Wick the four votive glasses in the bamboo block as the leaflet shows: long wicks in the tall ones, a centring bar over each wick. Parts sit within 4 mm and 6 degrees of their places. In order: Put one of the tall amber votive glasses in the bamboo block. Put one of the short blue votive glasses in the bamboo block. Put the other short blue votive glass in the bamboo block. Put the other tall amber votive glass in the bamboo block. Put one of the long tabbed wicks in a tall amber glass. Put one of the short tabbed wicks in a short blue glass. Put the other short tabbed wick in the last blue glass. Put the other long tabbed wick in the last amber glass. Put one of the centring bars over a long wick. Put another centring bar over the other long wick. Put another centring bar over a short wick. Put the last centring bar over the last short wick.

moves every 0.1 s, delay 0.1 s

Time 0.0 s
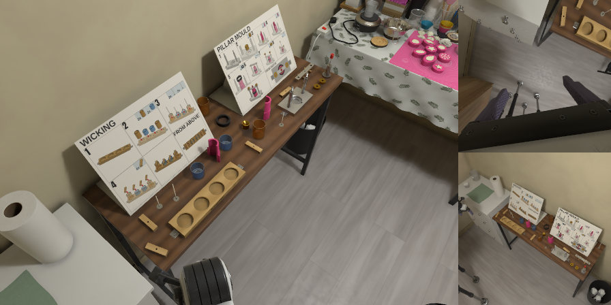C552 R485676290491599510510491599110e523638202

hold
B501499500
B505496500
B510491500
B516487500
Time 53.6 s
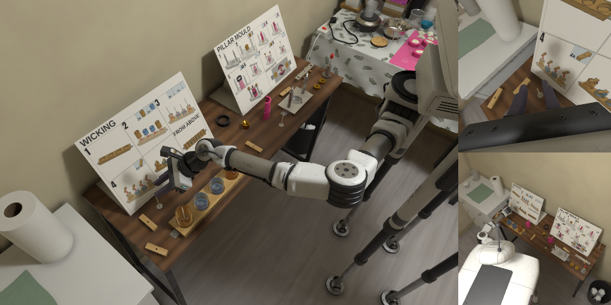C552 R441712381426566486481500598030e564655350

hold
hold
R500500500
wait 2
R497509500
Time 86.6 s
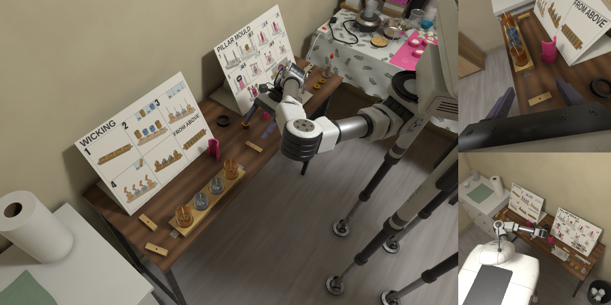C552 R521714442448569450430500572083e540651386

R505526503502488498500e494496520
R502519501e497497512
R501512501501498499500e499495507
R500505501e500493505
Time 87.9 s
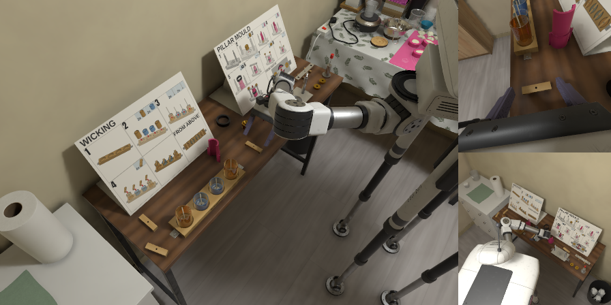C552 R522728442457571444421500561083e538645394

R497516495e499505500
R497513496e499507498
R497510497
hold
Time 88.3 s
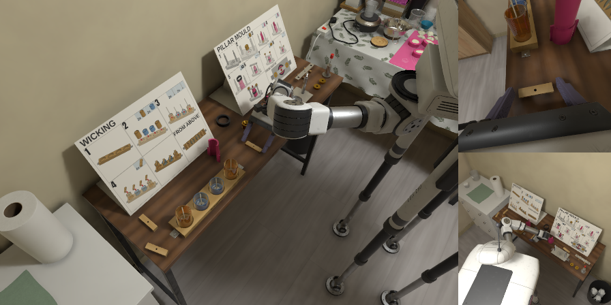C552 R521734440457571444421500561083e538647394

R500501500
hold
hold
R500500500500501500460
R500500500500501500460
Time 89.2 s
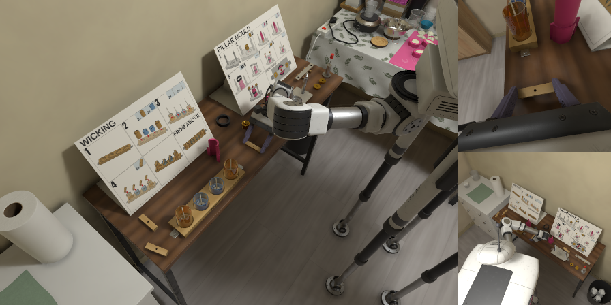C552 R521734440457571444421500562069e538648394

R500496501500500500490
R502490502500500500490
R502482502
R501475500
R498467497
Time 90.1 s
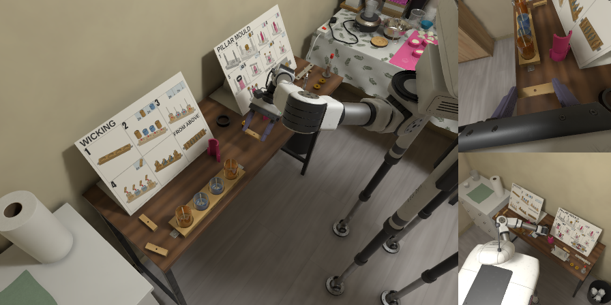C552 R519711437456571445422500562069e546631385

R479479470
R476488465500501500500e518500466
R473495461e517512462
R472500460500501501500e517510466
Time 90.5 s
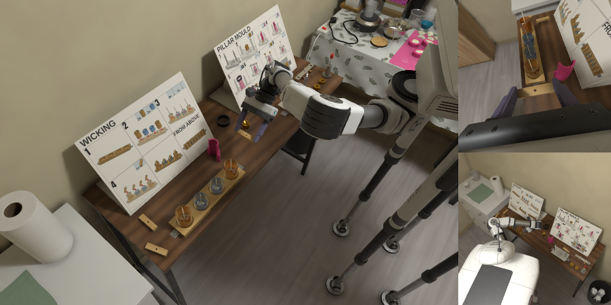C552 R509703424456572446422501563069e554630371

R474502464
R481504473
R488506483
R494505491500501500500
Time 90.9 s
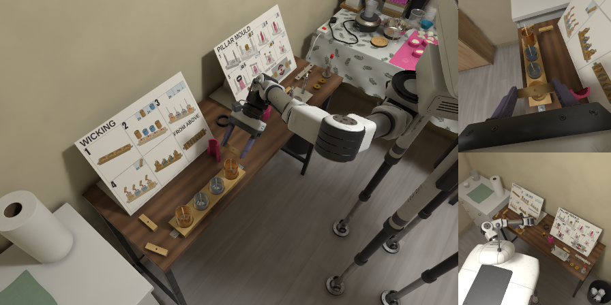C552 R499704410456571446423500563069e559631363

hold
R500500499
hold
hold
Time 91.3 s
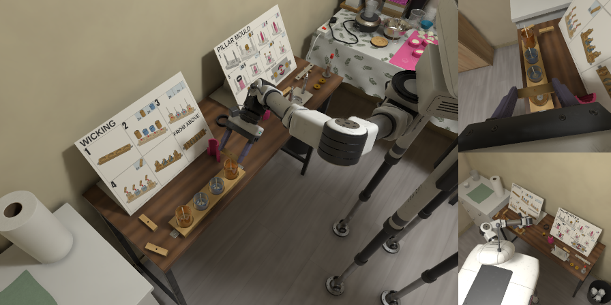C552 R498705409455571446423500564069e560632362

hold
R500505499
R501510499
R501512499
R500512499
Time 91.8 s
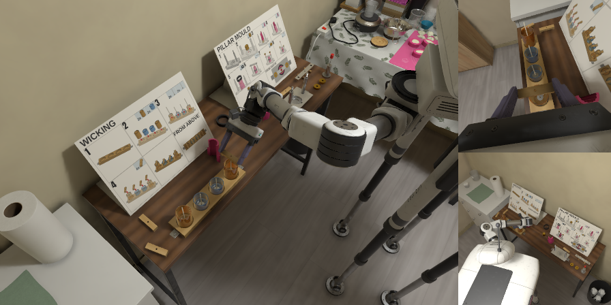C552 R499708408455571446423500564069e559633362

R500515500
R500517500
R500515500
R500511500
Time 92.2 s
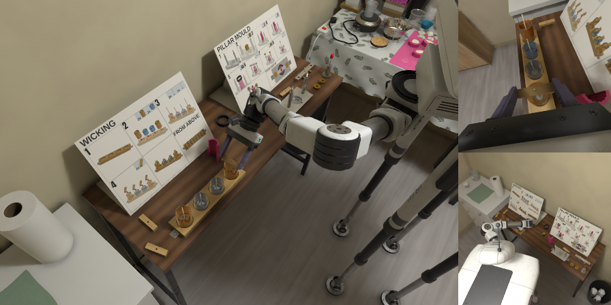C552 R498715408455571446423500564069e557637363

R500506500
hold
hold
R500500500500500500514
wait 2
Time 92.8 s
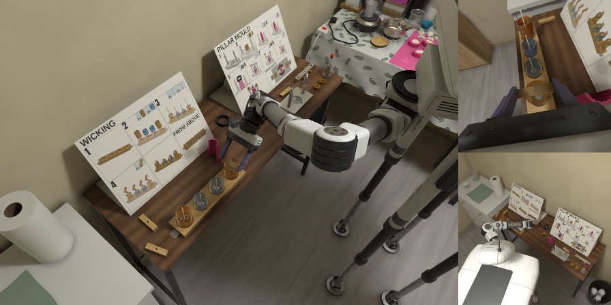C552 R499716408455571446423500564069e556638363

hold
R500499500
R500491500
R500482500
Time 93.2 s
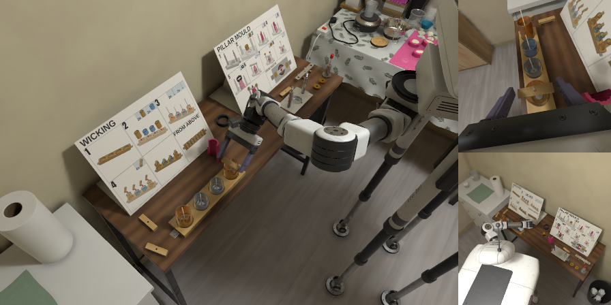C552 R499716408455571446423500564083e557637363

R500476500
R498475499
R489480493e506494496
R479486486e503510492
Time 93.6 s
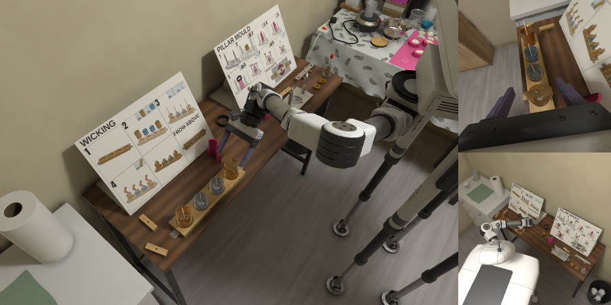C552 R498706408455571446423500564083e560632361

R467491478499500501500e502513491
R459494472
R455495470499500501500
R453497469499500501500
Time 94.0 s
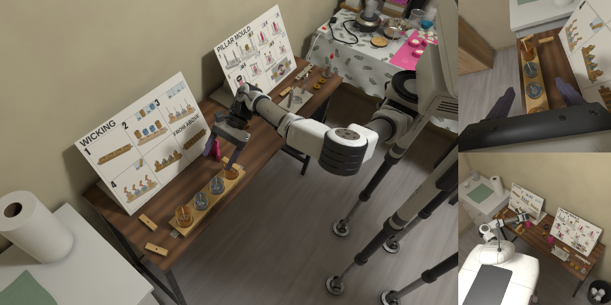C552 R482702398455571445423500564083e560637359

R453499469498500502500
R453499469
R453502470
R454505470499500502500
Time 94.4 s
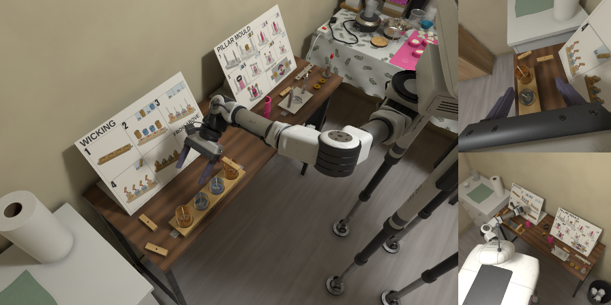C552 R462702384455569444423501563083e556641362

R455510471498500502500
R457516472
R462523476499501502500
R469529480
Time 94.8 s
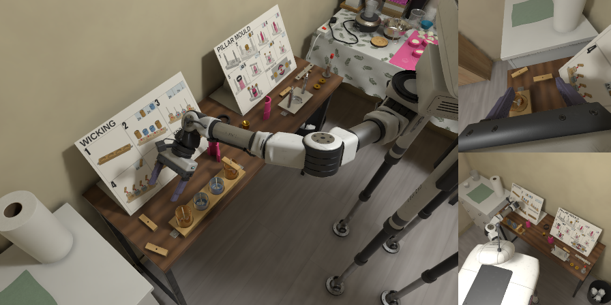C552 R443707372454568442422501563083e549651368

R478534487499500502500
R485537492
R492530496499501501500
R497519499
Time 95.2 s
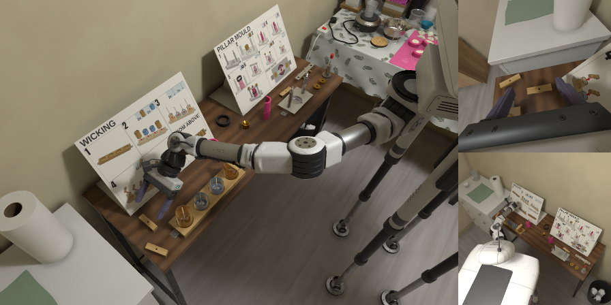C552 R434722366453566442422500563083e545661373

R499509500
hold
R500501501
hold
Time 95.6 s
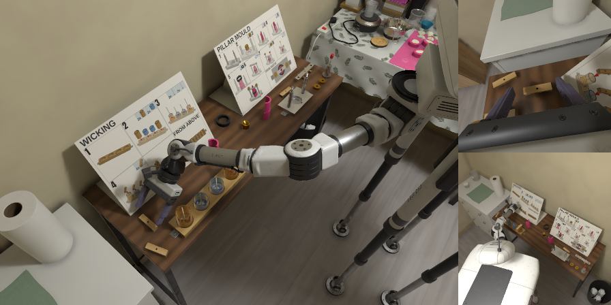C552 R434726366453566442422500563083e545662373

R500500500
hold
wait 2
R498507498
R496514496
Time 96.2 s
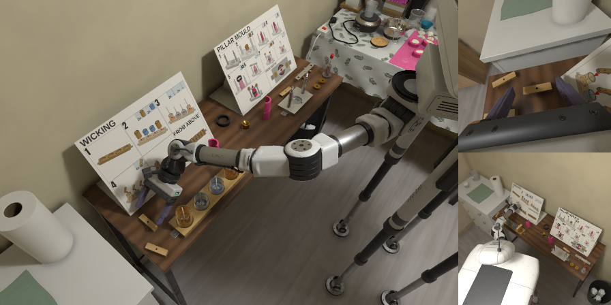C552 R434726366452566442423500563083e545663373

R495517495
R496516495
R497513495
R498510497
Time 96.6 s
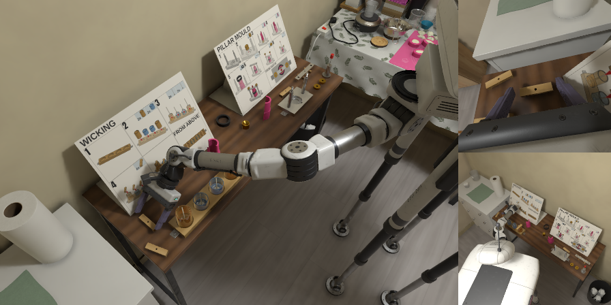C552 R432733364453566442423500563083e543668376

R499506499
hold
hold
hold
R500500500500500500460
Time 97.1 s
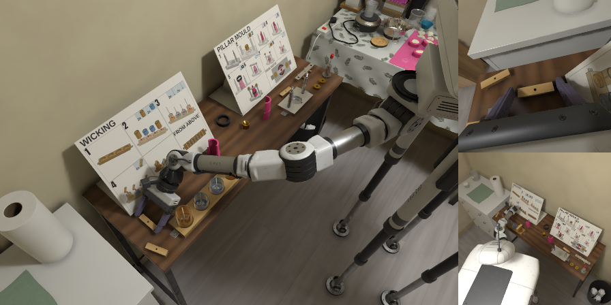C552 R431735364452566442423500563083e543669376

R500500500500500500460
R500500500500500500460
R500500500500500500460
R500500500500500500490
R500500500500500500490
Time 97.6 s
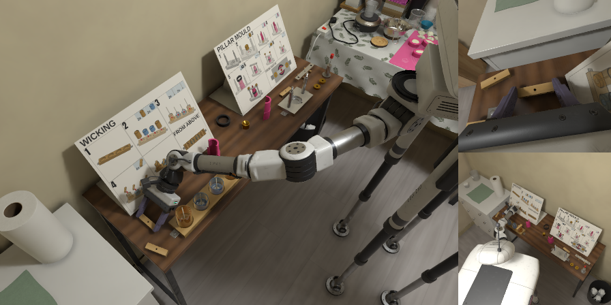C552 R431735364452566442423500563069e543669376

R501496501500500500490
R502489502
R502480502
R502474502
R504465500
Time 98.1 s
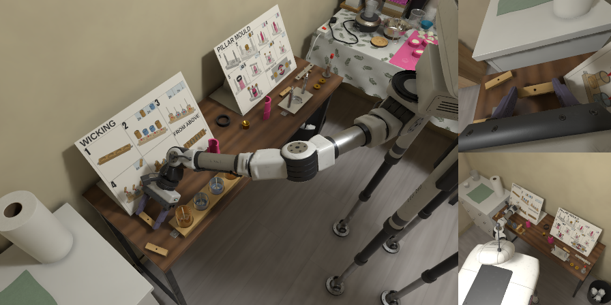C552 R432729364452566442423500563069e544664374

R508456500
R514454500
R521460500
R528471499e520471478
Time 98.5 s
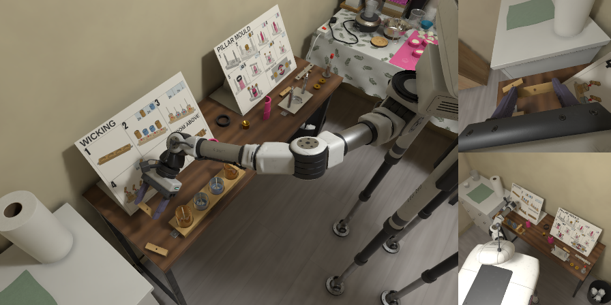C552 R437710364452566442423500563069e550652367

R536484499
R541494499
R542500499500500499500
R534503500
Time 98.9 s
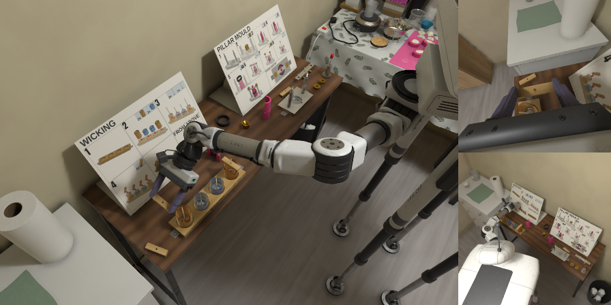C552 R453704364452565442423500564069e561643356

R523506500
R512506500
R505504500
hold
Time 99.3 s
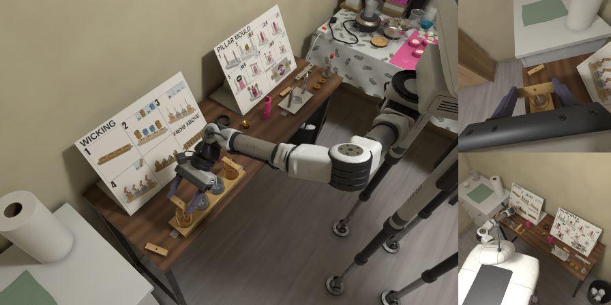C552 R461705364452566442423500564069e564642353

hold
hold
hold
R500505499
R500510499
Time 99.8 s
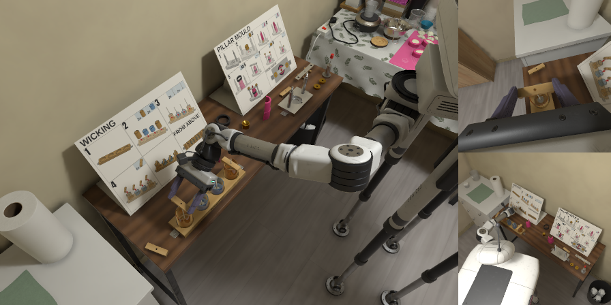C552 R462706364452566442423500564069e564643352

R499512499
R499511500
R500514500
R500517500
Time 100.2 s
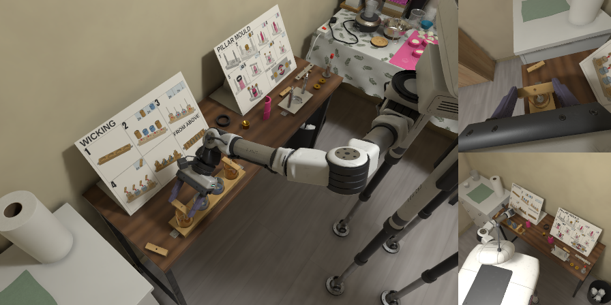C552 R461712364452566442423500564069e563646352

R500515500
R500511500
R500506500
hold
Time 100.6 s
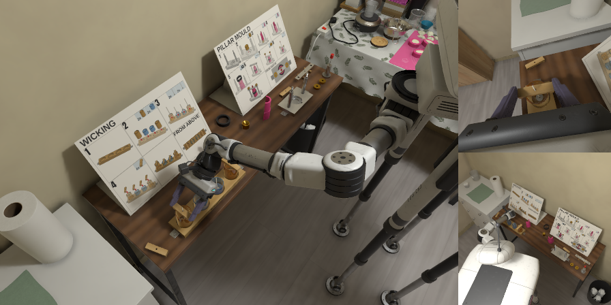C552 R461717364452566442423500564069e562648352

hold
R500500500500500500514
hold
hold
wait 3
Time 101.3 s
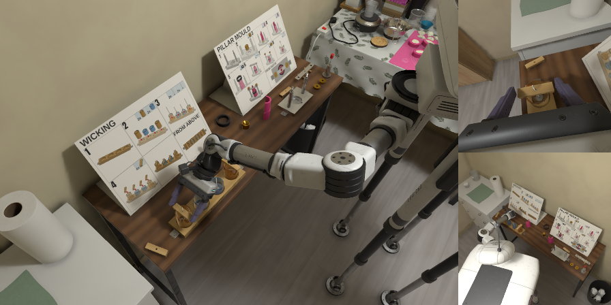C552 R461717364452566442423500564083e562648352

R500495500
R500487500
R500479500
R500474500500501500500
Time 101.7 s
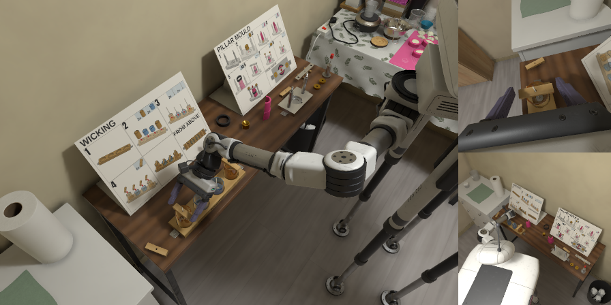C552 R461713364452566442423500564083e563646352

R497477496500504500500
R494484491500507500500
R491491486500511500500e513494491
R488495484500516500500e516496488
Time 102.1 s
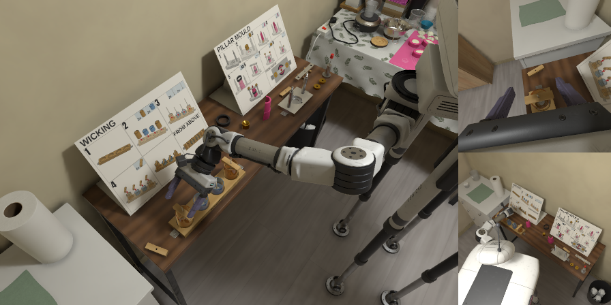C552 R460705361448566446428500569083e568642350

R487497482500518500500e518500486
R487498482500519500500e518502486
R487499482500519500500
R487500483500519501500
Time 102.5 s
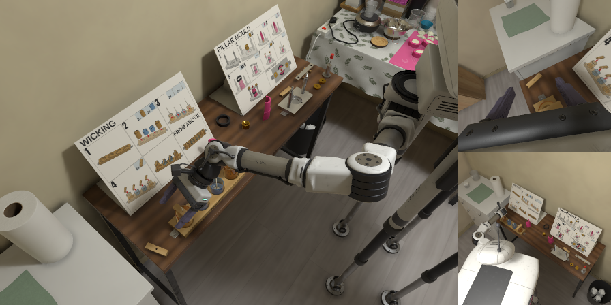C552 R454703354436566461449501586083e575642344

R487502483500520501500
R488505483500520500500
R489509484500519500500
R490513486500519500500
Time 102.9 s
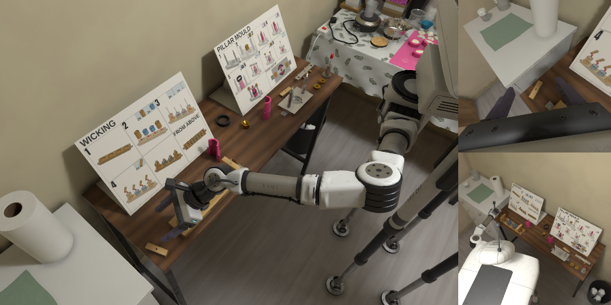C552 R448705347427566482476500597083e578647341

R492516489500519500500
R494519492500519501500
R495522495500519501500
R497523497499519500500
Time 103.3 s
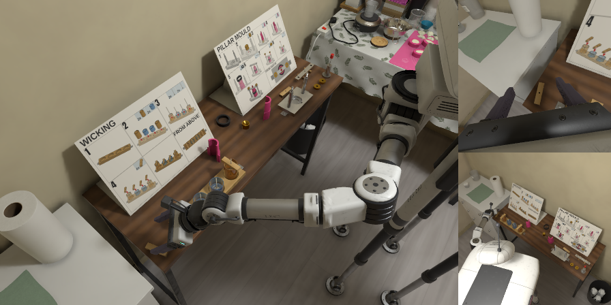C552 R445712342425566503504500600083e579661339

R498523499499519499500
R499521500499517500500
R500519502500513500500
R501516501500508500500
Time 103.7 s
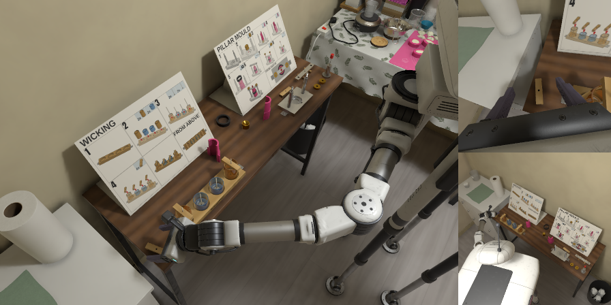C552 R444722342428566522530500595083e575675341

R500511501500505500500
hold
hold
hold
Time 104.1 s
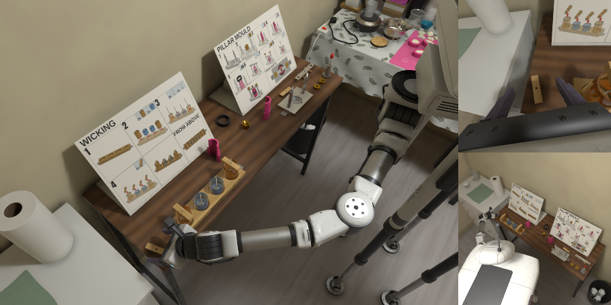C552 R444725342430566527536500593083e574678343

hold
hold
R497507501500500500460
R495513502500500500460
R494515502500500500460
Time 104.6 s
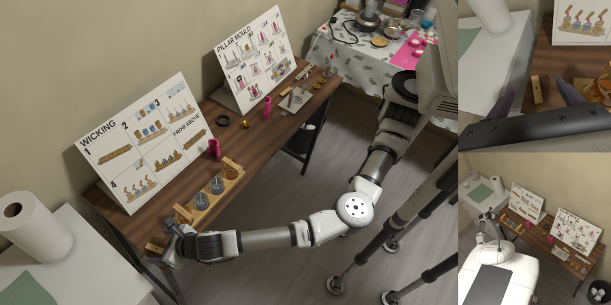C552 R443727342430566527536500593082e573680344

R494513502499500500460
R495511501500500500469
R496509502
R498505501
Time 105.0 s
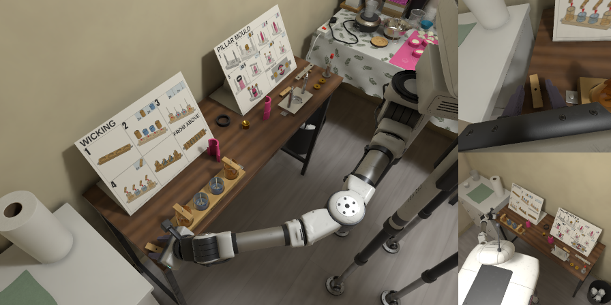C552 R441733343430566527536500593036e570682347

hold
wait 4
R500500500500500500470
hold
hold
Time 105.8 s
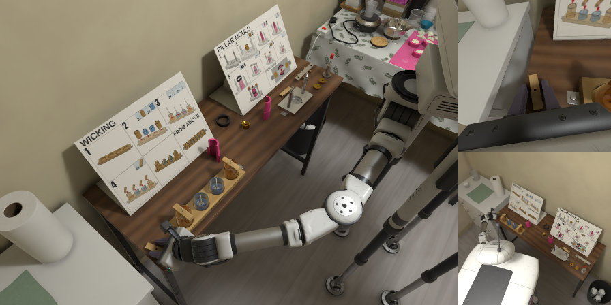C552 R441733343430566527536500593030e570682347

hold
hold
hold
R501496499
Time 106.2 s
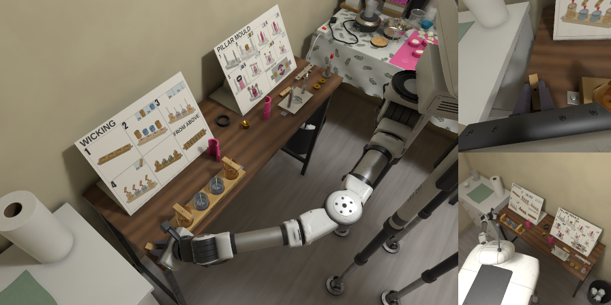C552 R441733343430566527536500593017e570682347

R503490499
R504482499500501500500
R503475501500502500500
R503467504500504500500
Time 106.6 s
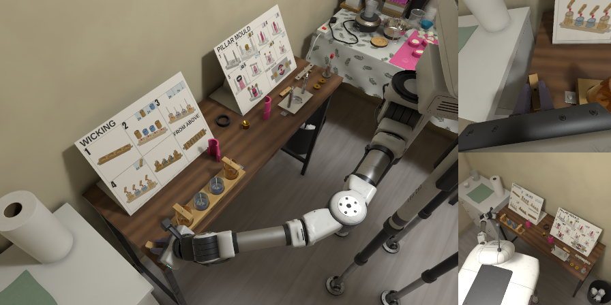C552 R442726343430566528537500593017e572679345

R505458507500505500500
R510455513500506500500
R516456520500507500500
R521464526500508500500
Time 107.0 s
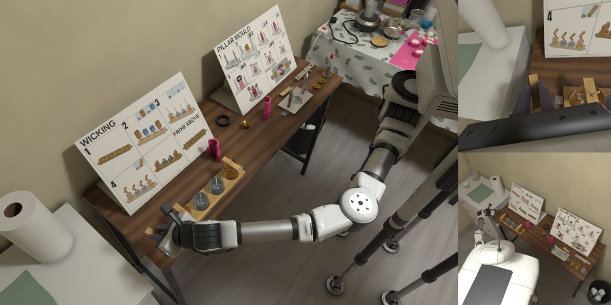C552 R446708348433566533545501589017e576670340

R525474531501508500500
R528485536501507500500
R531494540501507500500
R533501542500508500500
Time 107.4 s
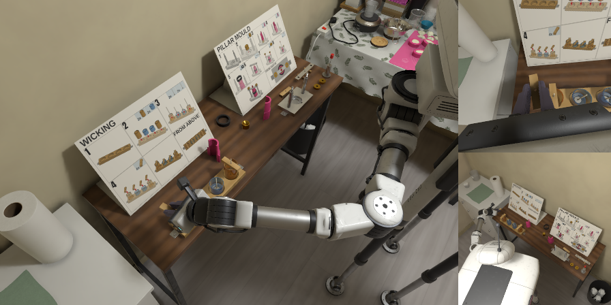C552 R459700363436566540554500584017e587665334

R534507541500508499500
R530513537501507499500
R524519530501506500500
R516522520500505500500
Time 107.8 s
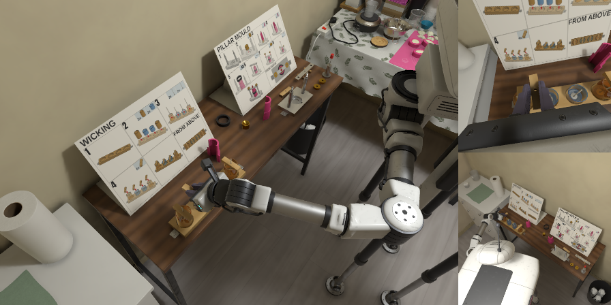C552 R472705379441566547562500578017e595667331

R508518510
R503512504
hold
R500501500
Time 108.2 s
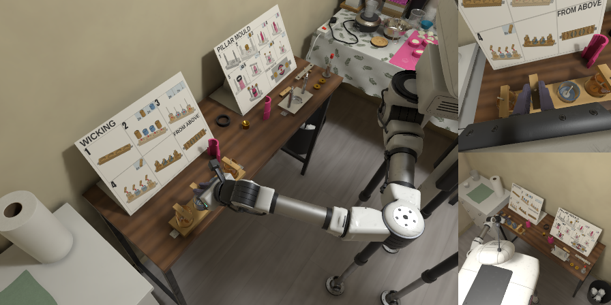C552 R474710382442566548564500577017e596669331

hold
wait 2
R500506499
R499511499
R499513500
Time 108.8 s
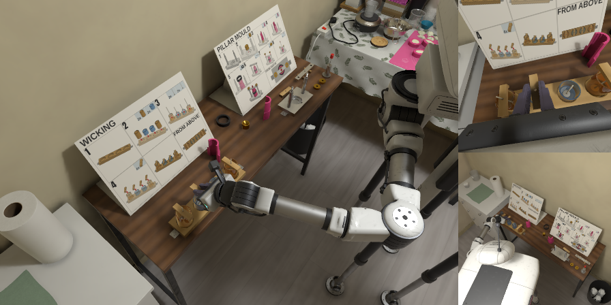C552 R474712381442566548564500577017e596671331

R500512500
R501514500
R500517500
R500516500
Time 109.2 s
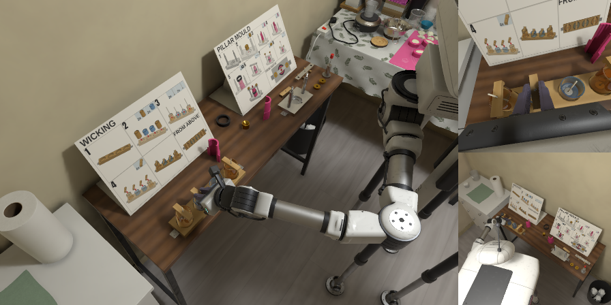C552 R474719381442566548564500577017e596674331

R500512500
hold
hold
R500501500500500499510
R500500500500500499505
